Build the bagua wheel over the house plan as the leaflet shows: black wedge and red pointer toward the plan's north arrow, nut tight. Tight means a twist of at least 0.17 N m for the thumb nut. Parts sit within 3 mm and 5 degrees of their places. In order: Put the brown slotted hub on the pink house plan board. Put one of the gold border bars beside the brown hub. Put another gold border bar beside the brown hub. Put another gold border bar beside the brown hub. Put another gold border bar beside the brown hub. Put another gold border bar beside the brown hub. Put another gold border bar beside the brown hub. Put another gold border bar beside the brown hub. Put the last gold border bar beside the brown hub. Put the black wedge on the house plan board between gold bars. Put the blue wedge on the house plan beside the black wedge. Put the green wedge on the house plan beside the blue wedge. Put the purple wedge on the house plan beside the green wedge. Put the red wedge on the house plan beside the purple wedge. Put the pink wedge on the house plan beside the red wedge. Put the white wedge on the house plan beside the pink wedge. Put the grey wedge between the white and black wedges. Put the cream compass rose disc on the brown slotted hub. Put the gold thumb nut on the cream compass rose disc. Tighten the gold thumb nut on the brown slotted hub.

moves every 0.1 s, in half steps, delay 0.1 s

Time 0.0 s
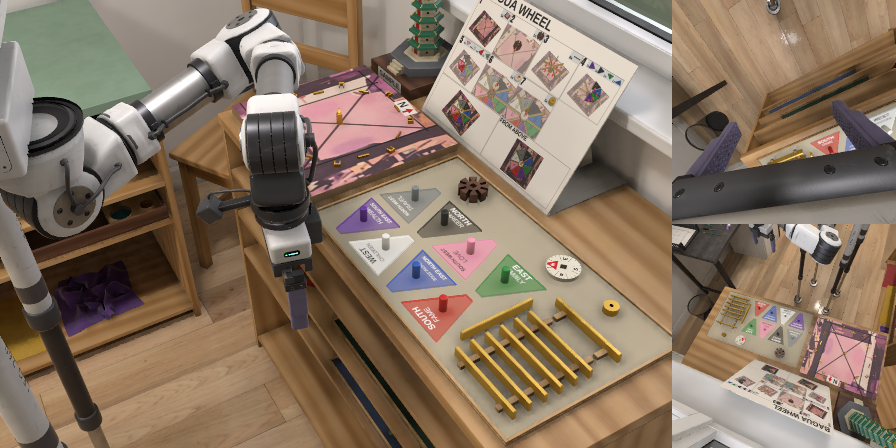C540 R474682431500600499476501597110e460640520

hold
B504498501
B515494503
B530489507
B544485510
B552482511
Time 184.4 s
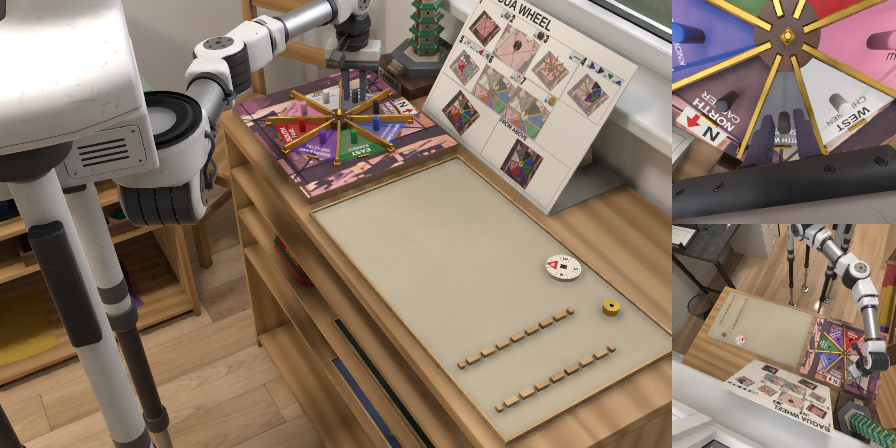C540 R498726623501600501401501516024e441666551

R502458497
R513456480500502500500
R526470460500502500540
R546482434500504500540e476504502
R560492413500506500540
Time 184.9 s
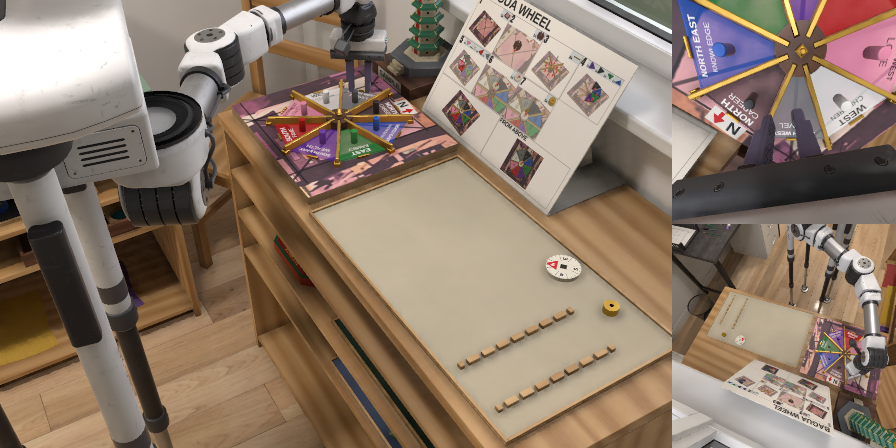C540 R502718617501600502401501517024e438662551

R568498399500508500540
R571500395500510500540
R572500394499510502536
R573500392497510500500
R573500392498510499500
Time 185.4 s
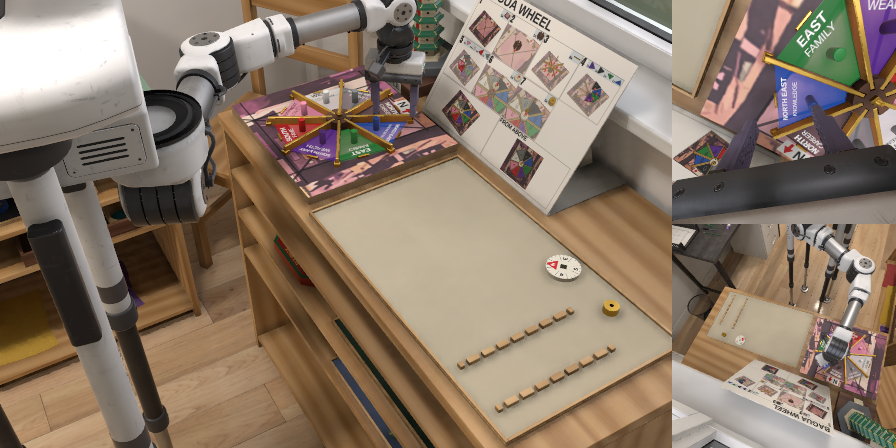C540 R519718590501600502403500525064e435664551

R572500394498510499500
R572500394499512502500
R572500394499512502500
R572500394500512500500e557506491
R571500395498512499500e560510488
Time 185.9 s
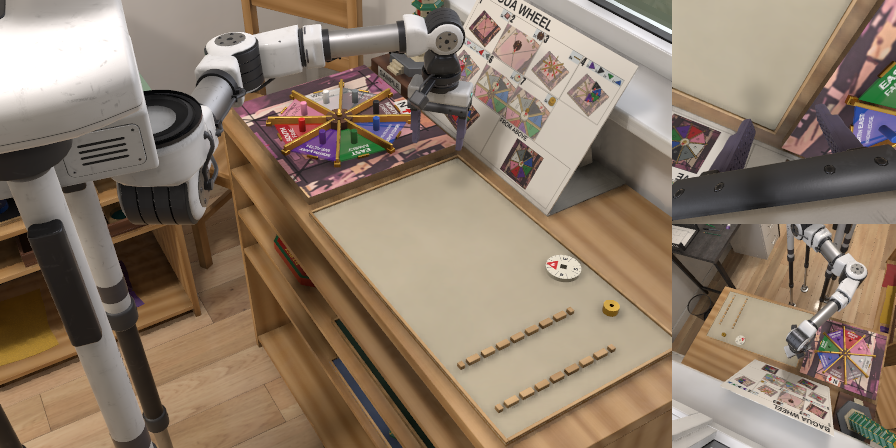C540 R538718561501600501406500535073e446664550

R572500394498512499500
R572498394500512500500
R572500394500512500500
R571500395499512502500
R571500395497510500500
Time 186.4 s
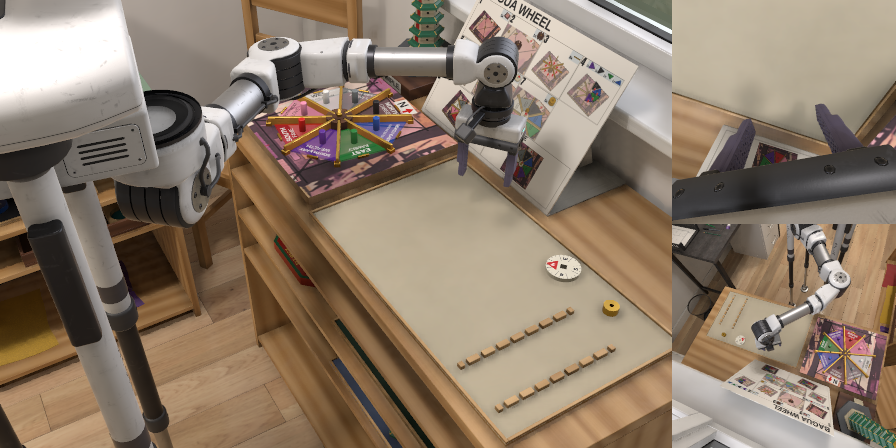C540 R557718532501600501410500545073e464665545

R572500394498510499500
R571500395500510500500
R571502395500508500500e583504445
R567508400500506500500e578506442
R559518411500506500500e567512443
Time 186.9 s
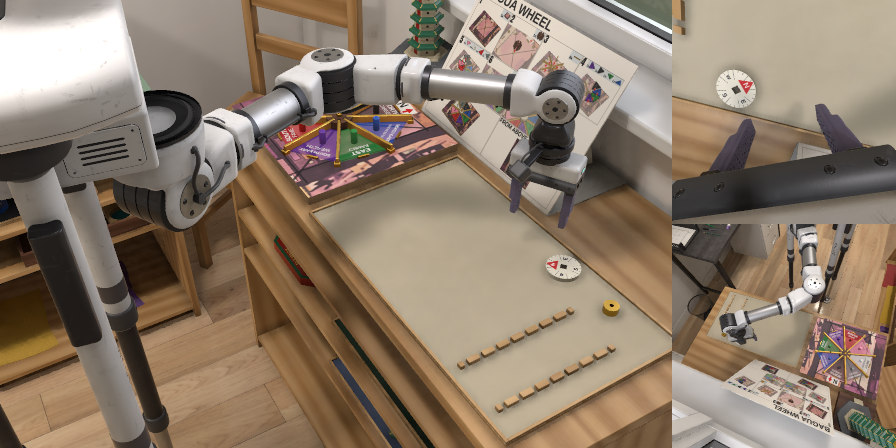C540 R575718504500600500414500552073e486664533

R541526441e545510459
R523532467e524516476
R509522489
hold
hold
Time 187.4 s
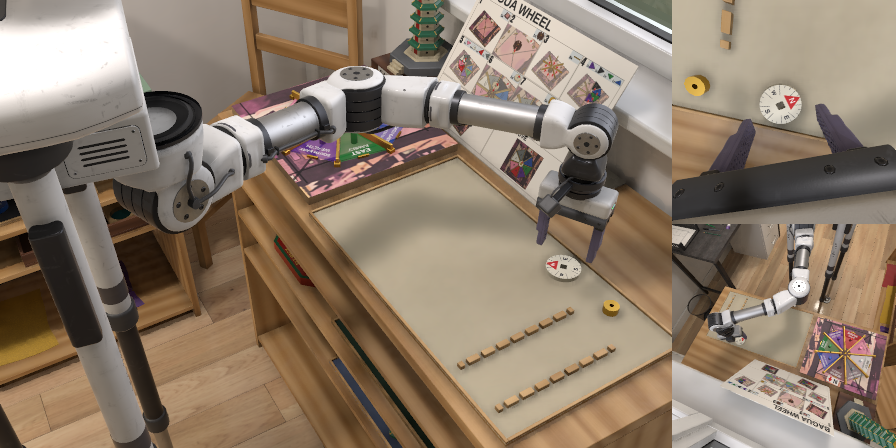C540 R582724493500600500416500554073e497667523

R500500500
R500502500
R500506497
R501510496
R501518493
R499524494
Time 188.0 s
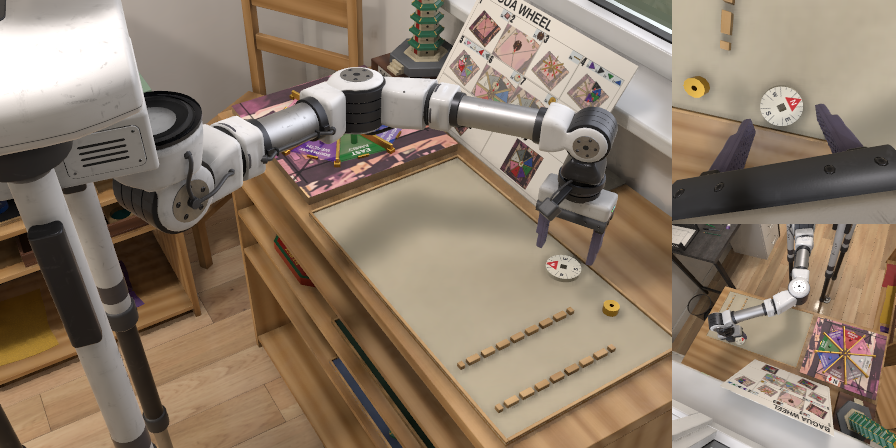C540 R583725492500600500416500554073e497668523

R500530497
R501532498
R501530498
R500524500
R500512500
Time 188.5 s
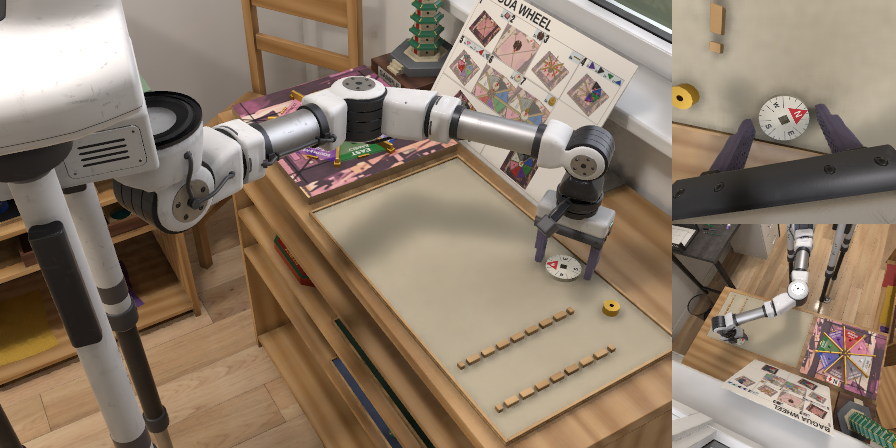C540 R583733491500600500416500554073e497671523

hold
hold
R500502500501500498460
R500502500500500500460
R500500500500502500460
hold
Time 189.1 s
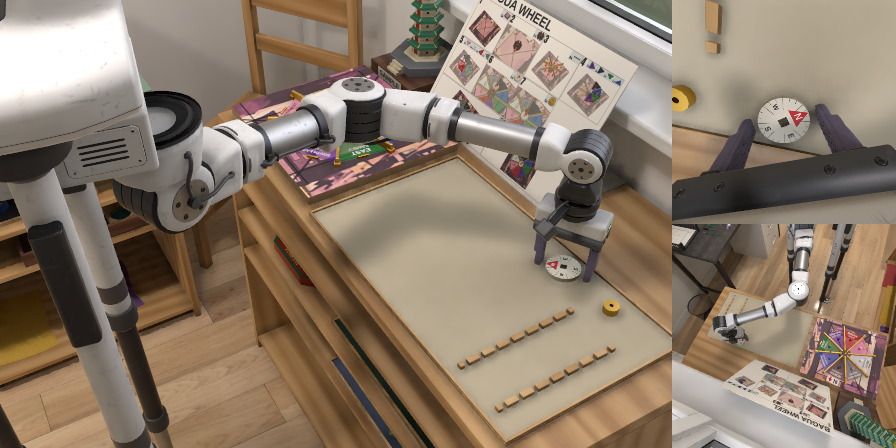C540 R583734491501600500416500553073e497672523

R500500500500500500460
R500500500500498500490
R500500500500500500490
R500500500500500500490
hold
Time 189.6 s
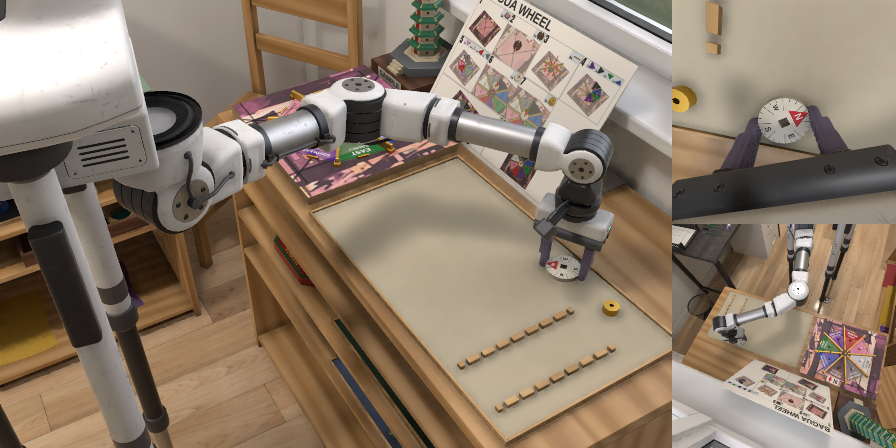C540 R583734491501600500416500554056e497672523

hold
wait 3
R500474500
R498446503
R485424519500492500500
R469422537500478500500
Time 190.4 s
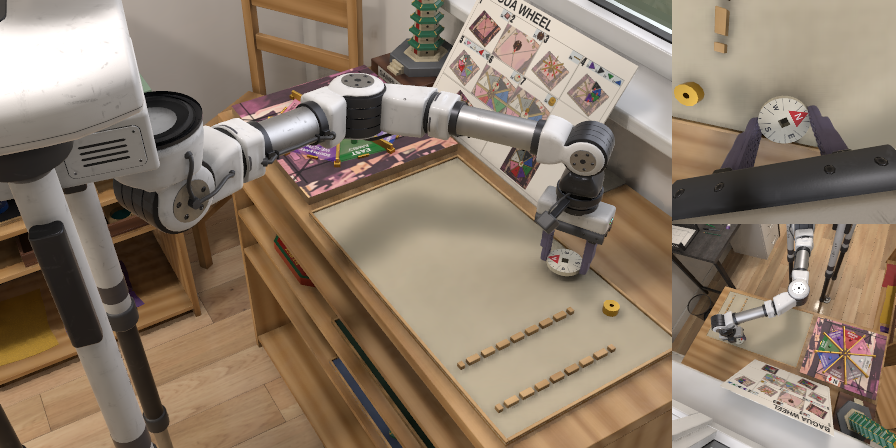C540 R583728491501600500416501554056e497669523

R447438562500456500500
R429464582499436502500
R423486590499426502500
R427496588500422500500e421510550
R432500581502420501500
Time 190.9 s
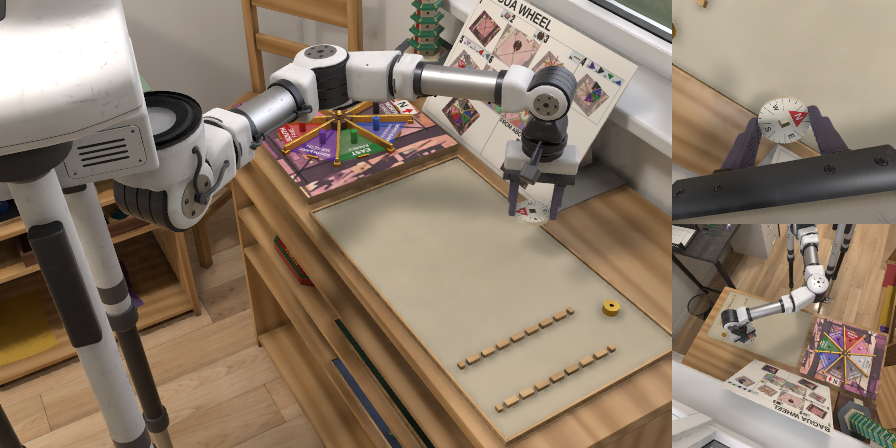C540 R568715508501600500401501513056e482664537

R436502577502420501500
R436502572500422500500
R439500569500422500500
R442498569500420500500
R443500567500420500500
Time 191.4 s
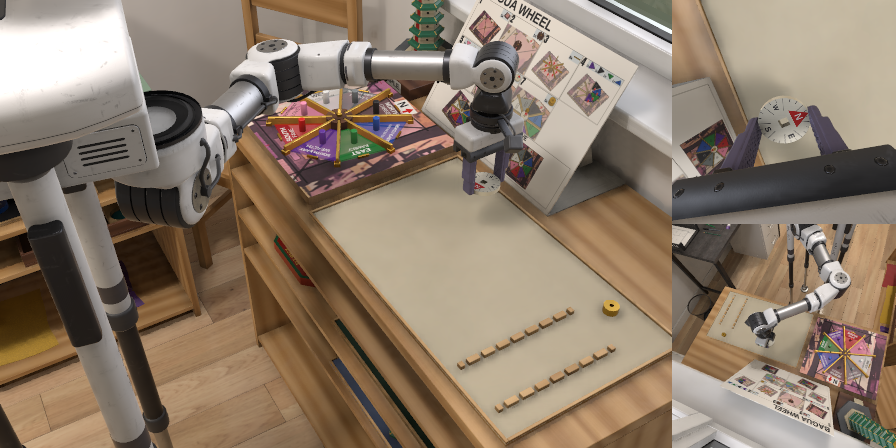C540 R551715529501600500417501444056e462666546

R444500566500420500500e439514513
R444500566500422500500e443510512
R444500566500422500500e447504510
R444500566502420501500e444506507
R444500566500420500500
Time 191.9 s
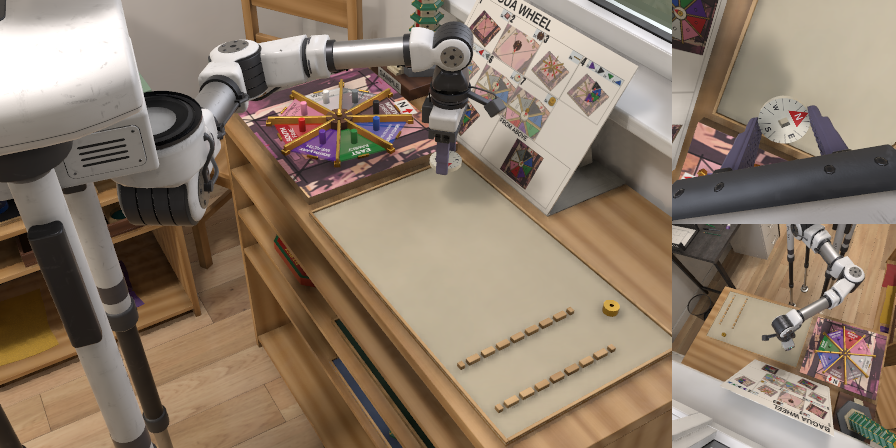C540 R537715547501600500476500403056e446668550

R444502566500422500500
R444500566500422500500
R443500567502420501500
R442500569502420501500
R441500570500422500500
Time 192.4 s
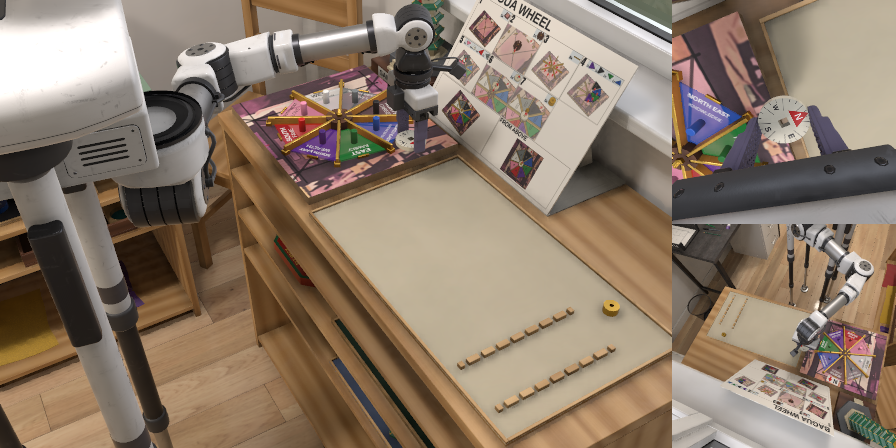C540 R522716565500600500547500412056e433669551

R438500573500422500500
R436500577500420500500
R432500579502420501500
R428502583502422501500e468504496
R425504586502426501500e475506496
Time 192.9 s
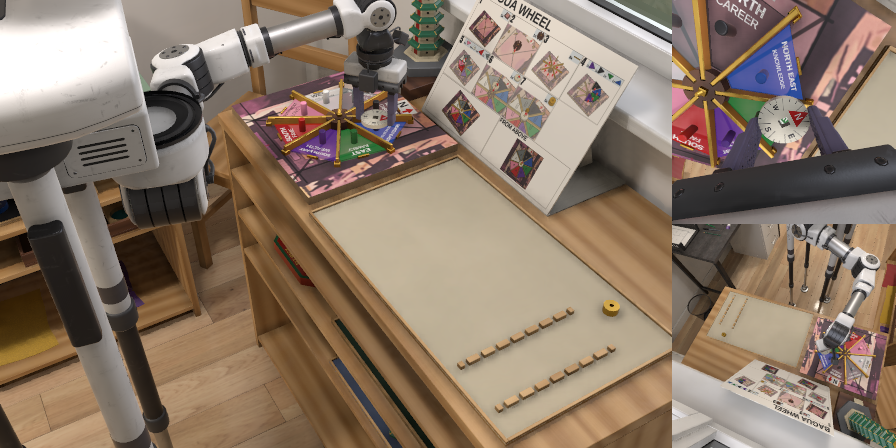C540 R506715585500600500594500466056e422669550

R428508583500436500500
R444514566500456500500
R465520541500476500500
R484516518
hold
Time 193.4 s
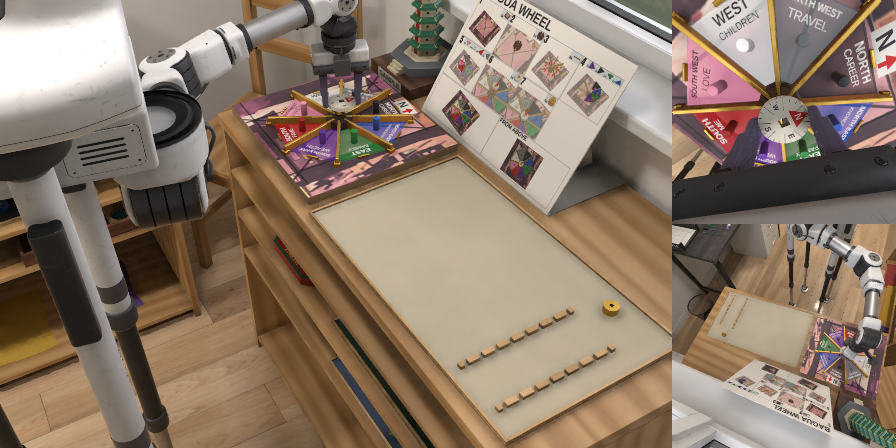C540 R490719604501600500599500515056e417671550

R500500500
hold
hold
R500502500
R498506499
R498512499
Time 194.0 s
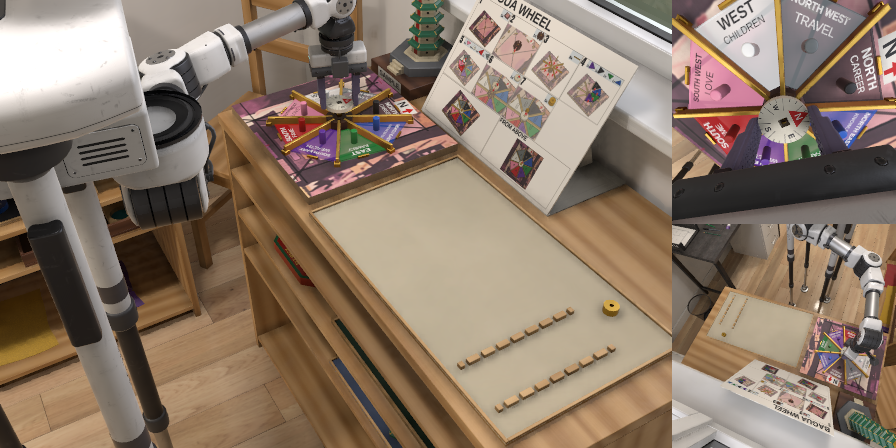C540 R489719604500600500599500515056e417671550

R500516500
R500516500
R500514500
R500510500
R500510500
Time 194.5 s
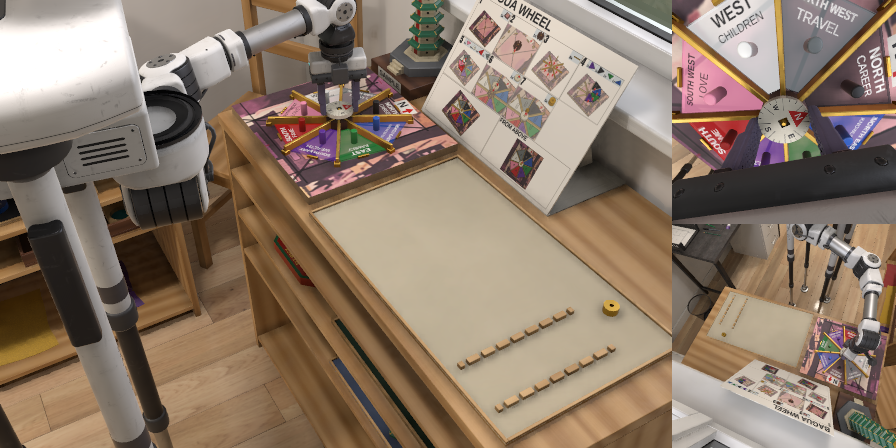C540 R489723604500600500599500515056e417673549

R501510498
R500510500
hold
R502504501
hold
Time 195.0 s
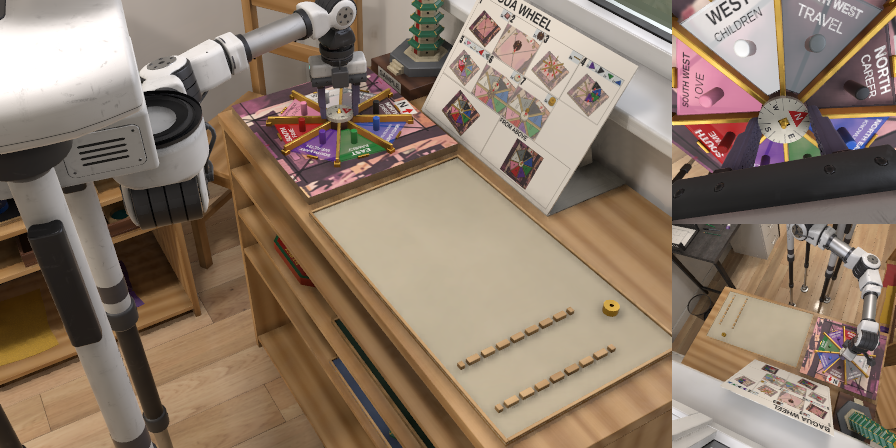C540 R489725604500600500599500515056e417674549

hold
R502500501500500500514
R502500501500500500513
hold
hold
hold
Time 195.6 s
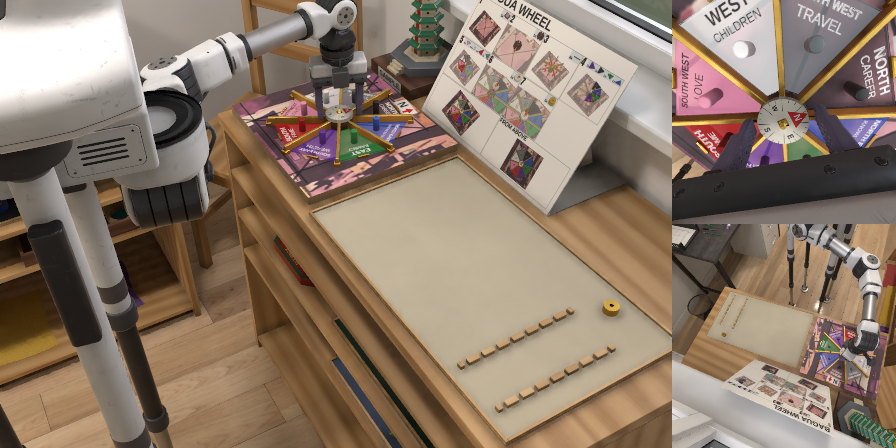C540 R489725604500600500599500515070e417674549

hold
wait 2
R502480497
R510464487
R531464460
R555476432500500500471
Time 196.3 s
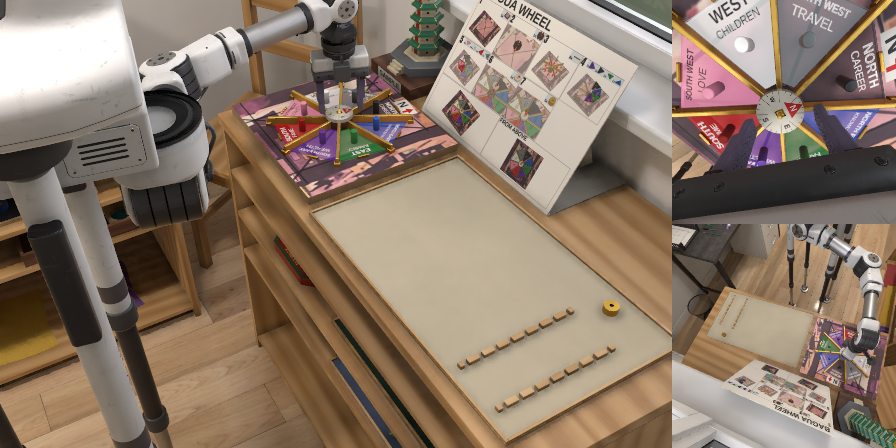C540 R491720602500600500599500515069e417672549

R574486411
R583494400
R586498395500500500500
R588500393e550514504
R586500392500502500500e553504503
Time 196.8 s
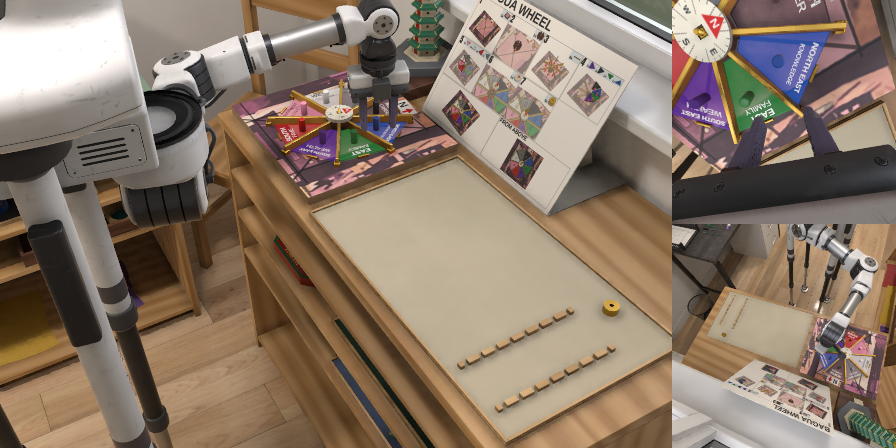C540 R511717577500600500599500515040e423672550

R585500394e559478505
R586498395
R586500395
R586502395
R585500394
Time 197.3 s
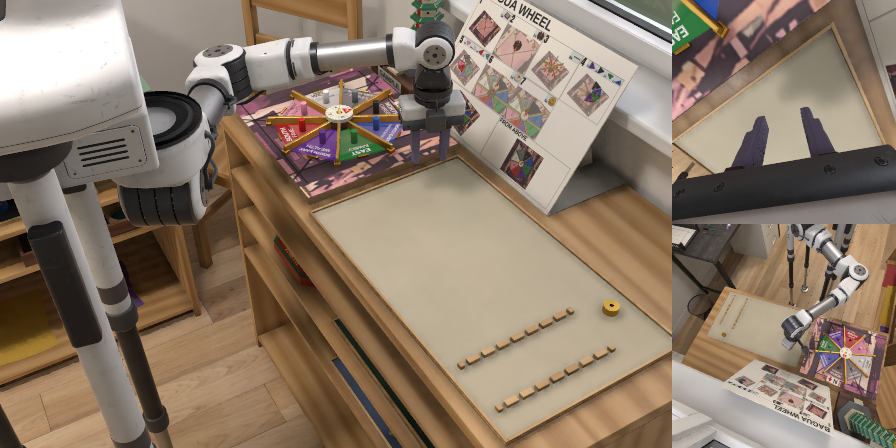C540 R533718548500600500599500514040e441670551

R585500394500502500500
R586500395
R586500395
R585500394
R585500394e601502452
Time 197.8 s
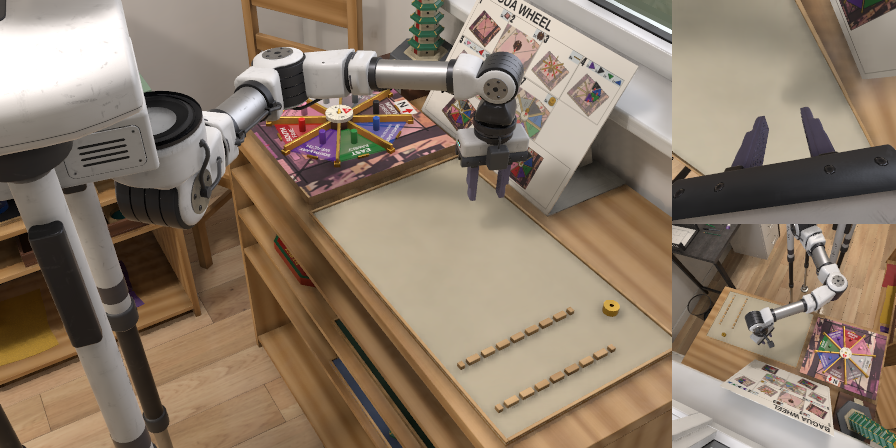C540 R555718520500600500599500513040e466669545

R586500395e600504443
R586500395501502498500
R585500394
R585500394
R585502396
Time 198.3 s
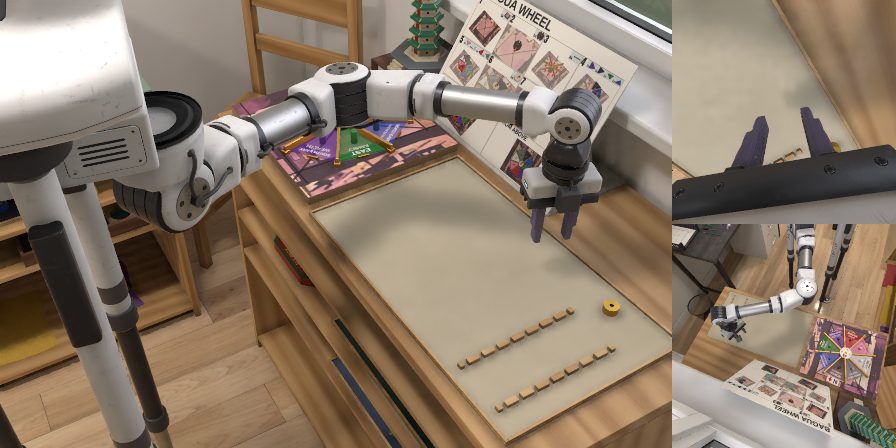C540 R578717491500600500599500513040e492668528

R583508400
R574516408
R553526435
R530534465
R513526490
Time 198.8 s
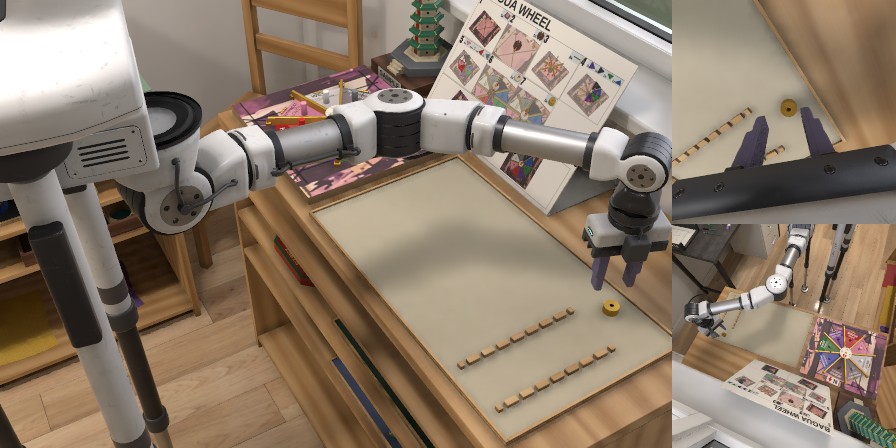C540 R595721468500600500599500513040e511667504

R504510498
R500500500500502500500
hold
hold
R500514500498498499500
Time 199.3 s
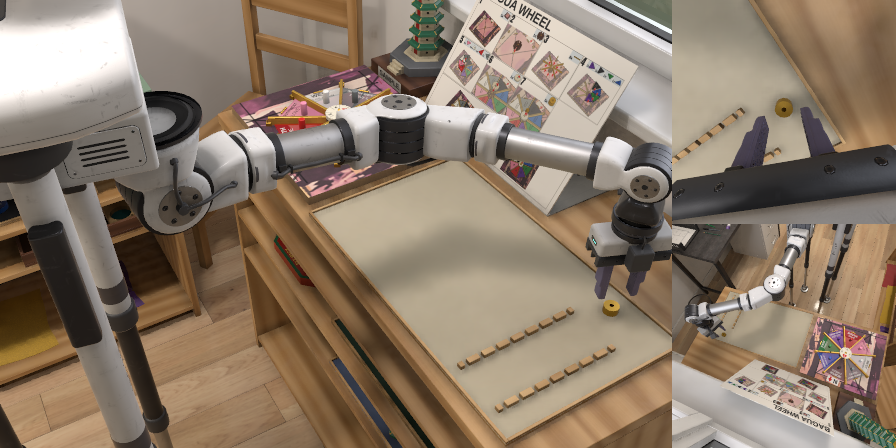C540 R596724467500600500599500512040e512668502

R500528500
R498538499
R498538499
R500532500
R502522501
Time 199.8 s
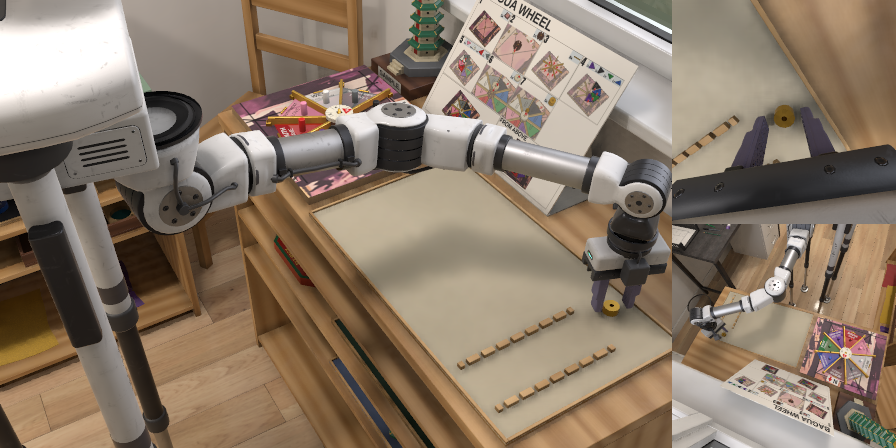C540 R596732467500600500599500513040e512671502

R500510500
hold
hold
R500500500500500500460
hold
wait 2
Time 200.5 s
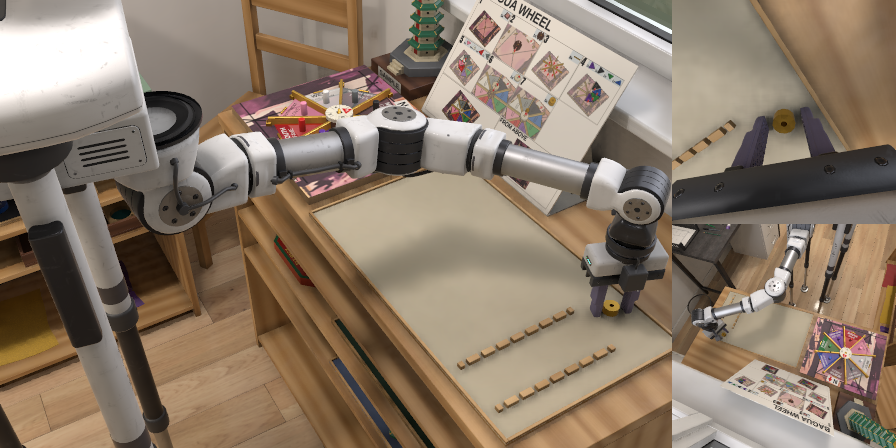C540 R596734467500600500599500513040e512673502

hold
hold
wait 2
R500474500
R499446504
R488424519500496500500
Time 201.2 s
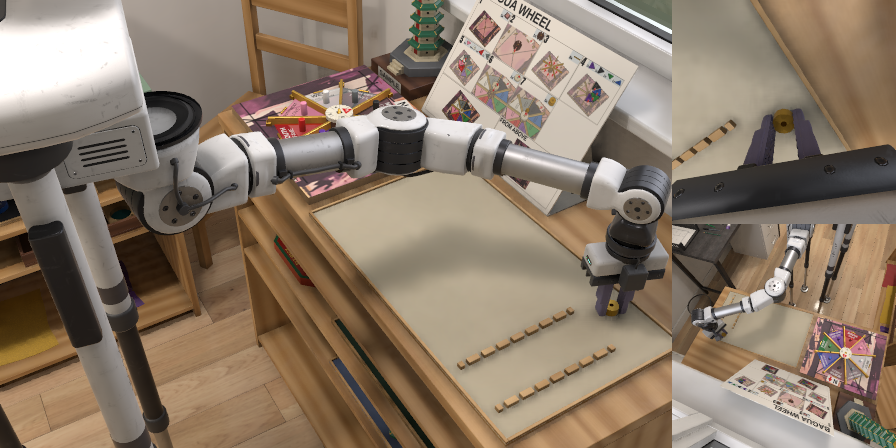C540 R596730467500600500599500513023e512670503

R472422536500492500500
R449438562500486500500
R431464586499482502500e437496588
R421484598499476502500e425512591
R416496602499472502500
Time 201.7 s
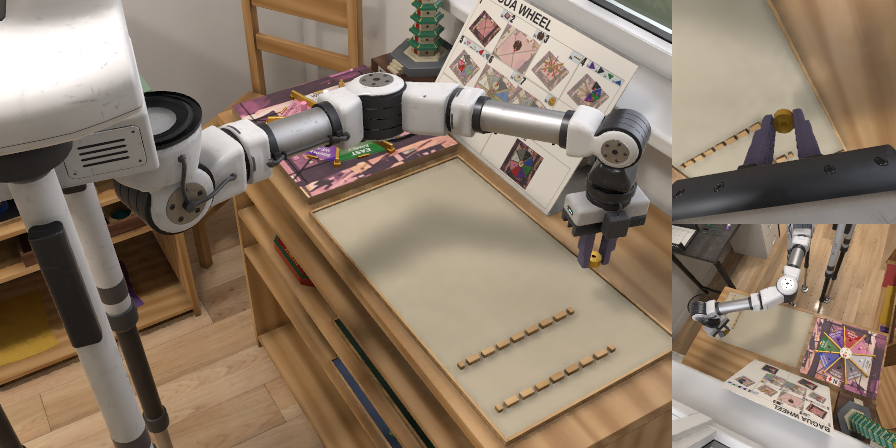C540 R586716479501600500598499522023e503665517

R416500602500470503500
R418502603500470503500
R419502602500468500500
R416502602500466500500
R416500602499464502500
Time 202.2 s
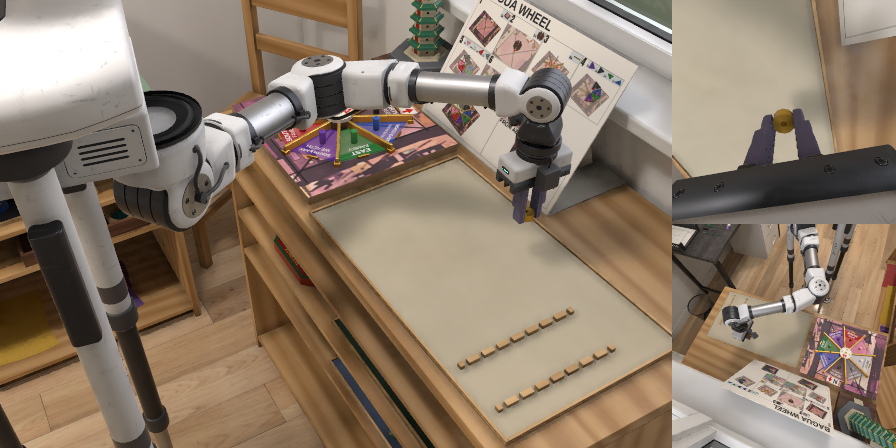C540 R565715507501600500588499547023e480668537

R419500602499464502500
R419500602502462501500
R417500600502462501500e409510526
R417500600499464502500
R419500602499464502500
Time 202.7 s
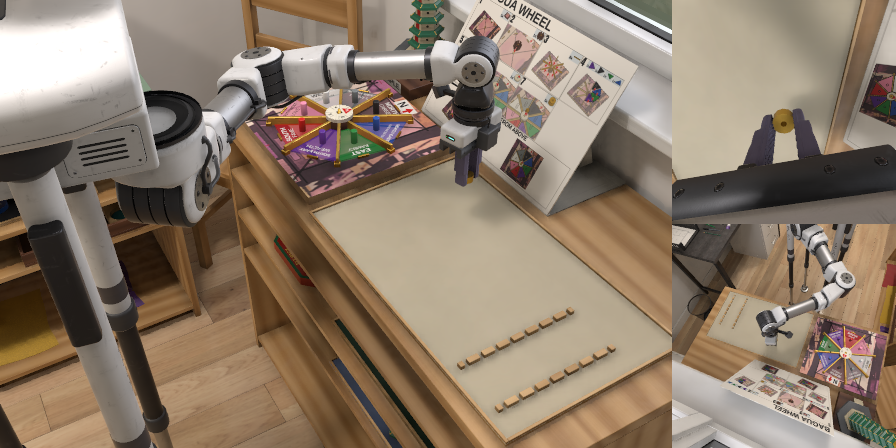C540 R544715534501600500568499574023e455670548

R418500603500462500500
R418500603502464501500
R419500602502466501500
R420500600502466501500
R417500600500466500500
